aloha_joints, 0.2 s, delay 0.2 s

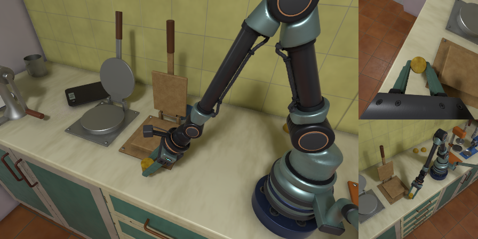R joints -1 20 140 -14 170, 408 5 61, 56 1 -83, 16 -98 10, 37. Camera 222 382 580, 18 -76 -63, -97 -25 2
[-0.011, 0.350, 2.443, -0.251, 2.965, 0.46]

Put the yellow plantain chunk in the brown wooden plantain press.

[0.203, 0.291, 2.368, -0.125, 2.963, 0.43]
